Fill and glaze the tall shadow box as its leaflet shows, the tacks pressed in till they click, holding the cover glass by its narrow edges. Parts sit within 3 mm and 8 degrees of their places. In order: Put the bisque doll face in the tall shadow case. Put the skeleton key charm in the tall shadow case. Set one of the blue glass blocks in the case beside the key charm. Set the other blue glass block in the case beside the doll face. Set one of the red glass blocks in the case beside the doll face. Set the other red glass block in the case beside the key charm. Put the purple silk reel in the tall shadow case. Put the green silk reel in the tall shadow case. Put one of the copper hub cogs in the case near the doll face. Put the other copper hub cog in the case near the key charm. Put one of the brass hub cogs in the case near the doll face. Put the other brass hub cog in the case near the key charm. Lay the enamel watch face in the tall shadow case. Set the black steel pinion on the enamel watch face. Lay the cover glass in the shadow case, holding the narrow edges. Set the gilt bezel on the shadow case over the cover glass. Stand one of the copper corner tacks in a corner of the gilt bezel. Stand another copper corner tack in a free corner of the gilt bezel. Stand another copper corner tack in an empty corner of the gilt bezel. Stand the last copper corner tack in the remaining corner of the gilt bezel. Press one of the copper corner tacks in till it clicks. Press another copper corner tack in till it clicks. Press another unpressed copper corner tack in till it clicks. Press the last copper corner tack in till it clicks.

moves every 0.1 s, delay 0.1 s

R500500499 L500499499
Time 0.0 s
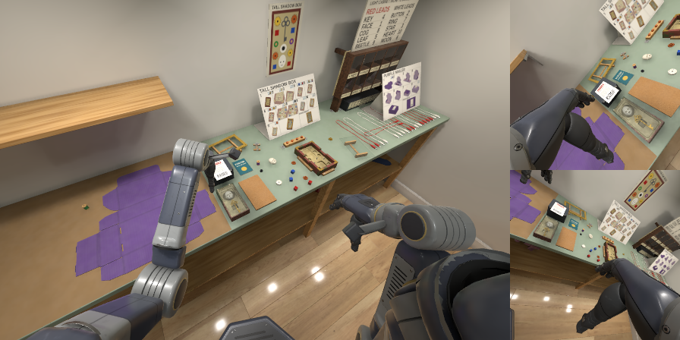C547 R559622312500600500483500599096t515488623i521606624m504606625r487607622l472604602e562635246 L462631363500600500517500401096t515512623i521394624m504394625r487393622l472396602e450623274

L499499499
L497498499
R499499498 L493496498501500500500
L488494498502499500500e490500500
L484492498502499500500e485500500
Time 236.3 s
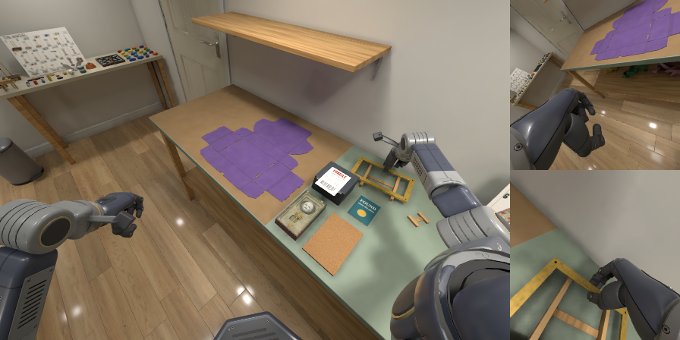C547 R633647389498600498560503580011t515539625i522566628m504565626r491532568l480534562e606591291 L423619311500600500502500400009t518470607i518436608m507456574r490460566l478461559e398618232

hold
R500496499
R500491499e503493501
R500481500
R499471499
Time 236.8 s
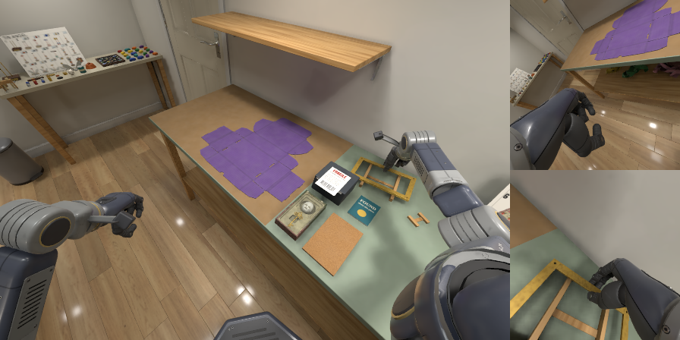C547 R633645389498600497560503580011t515540625i523566628m504565626r491532568l480534562e607589290 L423619311500600500502500400009t518470607i518436608m507456574r490460566l478461559e398618231

R497461498
R495457497500498500500
R487466492500493500500
R477479487500488500500e510498485
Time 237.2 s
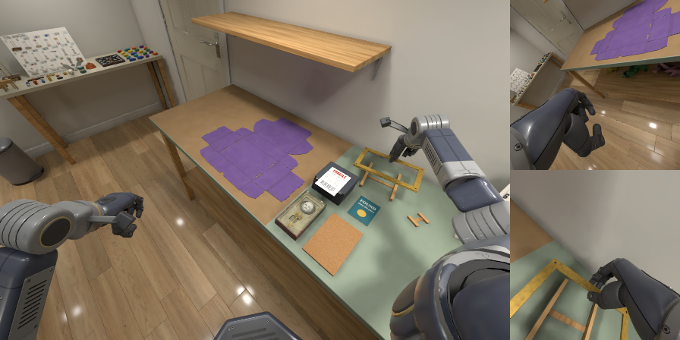C547 R632629388499600498558503582011t515540625i523566628m504566627r491532568l480534562e611584288 L423619311500600500502500400009t518470607i518436608m507456574r490460566l478461559e398618231

R470489483500485501500e510502481
R467495481500483501500
R465497480500482500500
R465497480499482500500
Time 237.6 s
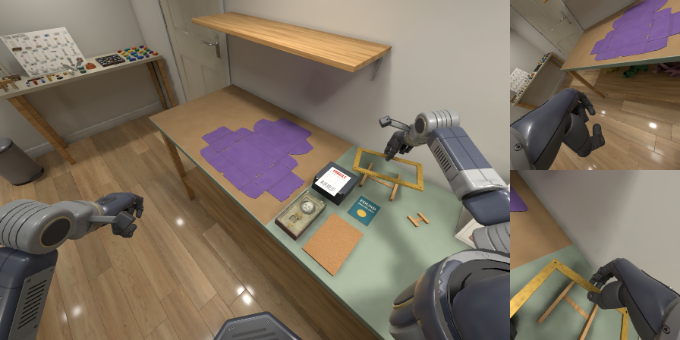C547 R616625379499600498533502594011t515540625i523566628m504566627r491532568l480534562e615588279 L423619311500600500502500400009t518470607i518436608m507456574r490460566l478461559e398618231

R465497481499482501500
R465497481500482501500e502507486
R466497480500482500500e503504487
R466497480500482500500e501505489
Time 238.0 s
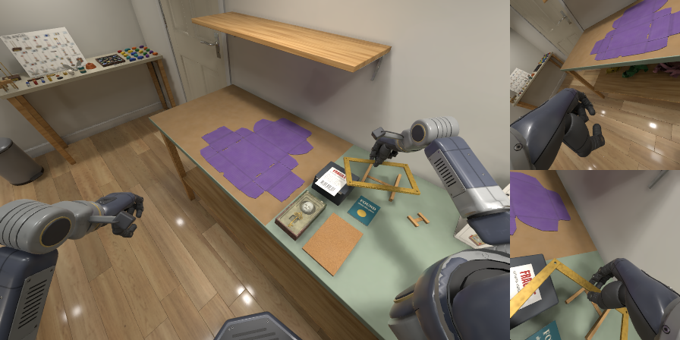C547 R601624371501600497506503600011t515540625i523566628m504566627r491532568l480534562e616591272 L423619312500600500502500400009t518470607i518436608m507456574r490460566l478461559e398618231

R466496481500482501500e500505492
R466496481499482501500e500504493
R465497480499482500500e500504495
R465497481500483500500e500504495
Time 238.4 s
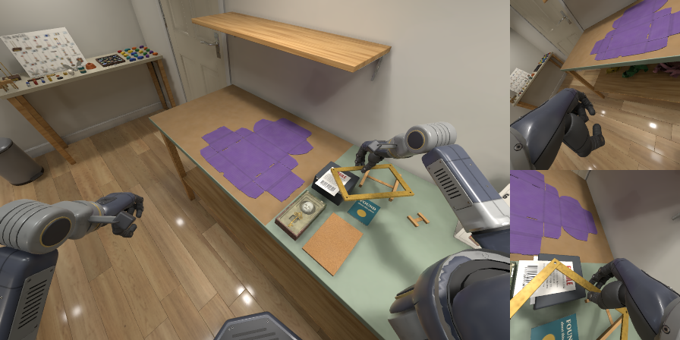C547 R586622362501600497478503598011t515540625i523566628m504566627r491532568l480534562e616593268 L423619312500600500502500400009t518470607i518436608m507456574r490460566l478461559e398618231

R466497481500483501500e499503497
R466497480500482501500e499502499
R466497480500482500500
R466497481500482500500
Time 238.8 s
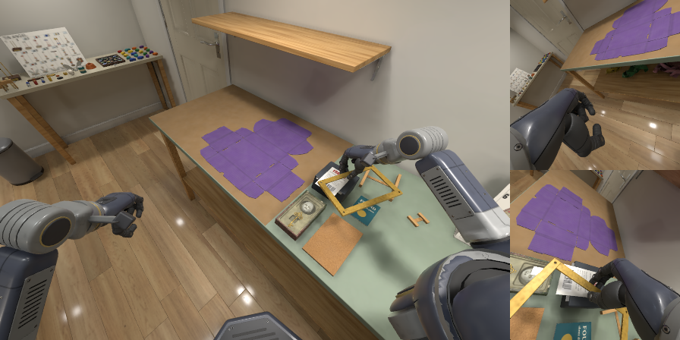C547 R571621354502600498453503588011t515540625i523566628m504566627r491532568l480534562e616594267 L423619312500600500502500400009t518470607i518436608m507456574r490460566l478461559e398618232

R466497481499482501500
R466497480499483501500
R466496480500483500500e498498508
R466497481500482500500e498497510
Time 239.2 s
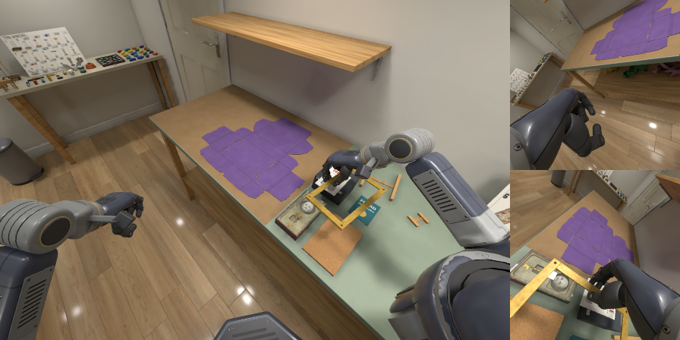C547 R556620345502600498431503572011t515540625i523566628m504566627r491532568l480534562e615595269 L423619312500600500502500400009t518470607i518436608m507456574r490460566l478461559e398618232

R466497481500482500500e497498512
R466497480500483500500e496499514
R468497482500484500500e495499515
R472497484500485501500e494499515
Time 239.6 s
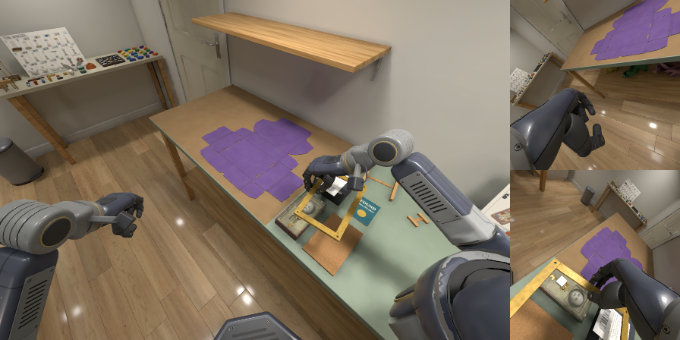C547 R542620338503600499416503553011t515540625i523566628m504566627r491532568l480534562e613594275 L423620312500600500502500400009t518470607i518436608m507456574r490460566l478461559e398618231

R478498487500488501500
R485499490500492500500
R492499494
hold
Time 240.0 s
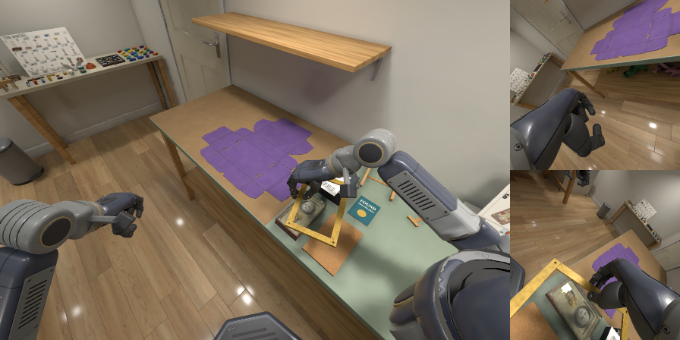C547 R534619333503600499408503539011t515540625i523566628m504566627r491532568l480534562e612595279 L423620312500600500502500400009t518470607i518436608m507456574r490460566l478461559e398618231

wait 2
R500499500
hold
R500499499 B500500495
R500499499500499500500 B500500486
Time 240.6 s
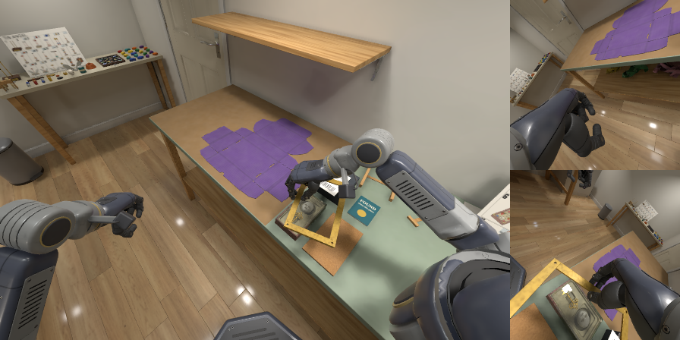C547 R534619333503600499408503539011t515540625i523566628m504566627r491532568l480534562e612595278 L423620312500600500502500400009t518470607i518436608m507456574r490460566l478461559e398618232

B500501476
R501500499500500500500 B500501467
B500501458
B501501450
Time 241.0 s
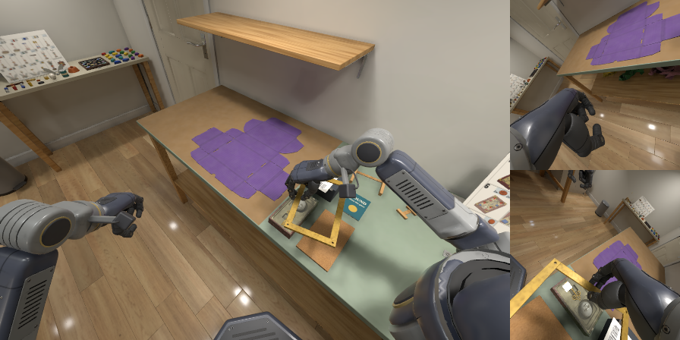C547 R534619333503600499408503539011t515540625i523566628m504566627r491532568l480534562e612595279 L423620312500600500502500400009t518470607i518436608m507456574r490460566l478461559e398618231

R500499499 B501501442
B500501436
B500501431
B501501427
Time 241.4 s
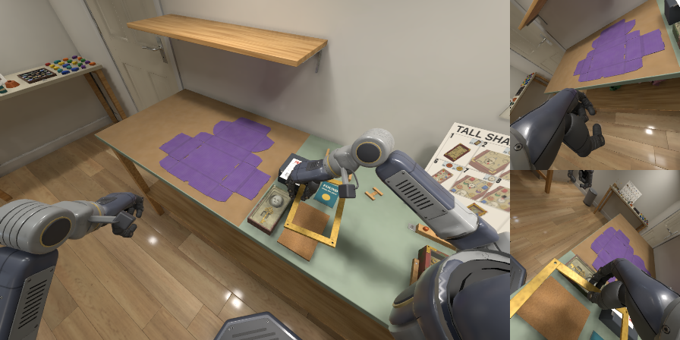C547 R534619333503600499408503539011t515540625i523566628m504566627r491532568l480534562e611595279 L423620311500600500502500400009t518470607i518436608m507456574r490460566l478461559e398618231

B501502424
B500502423
B500502422
B501501423
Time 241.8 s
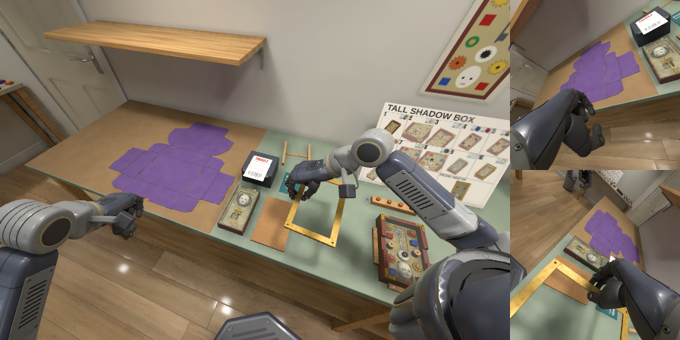C547 R534619333503600499408503539011t515540625i523566628m504566627r491532568l480534562e612595279 L423620312500600500502500400009t518470607i518436608m507456574r490460566l478461559e398618231

B501501425
B501501428
B500502432
B500502438
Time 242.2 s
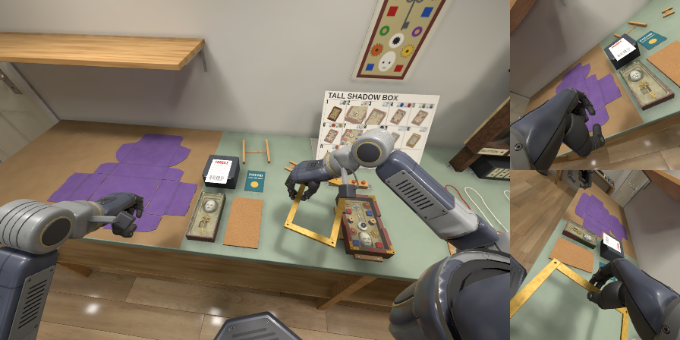C547 R533619333503600499408503539011t515540625i523566628m504566627r491532568l480534562e611595279 L423620311500600500502500400009t518470607i518436608m507456574r490460566l478461559e398618231

B500501445
B501501452
B500501460
B500500469
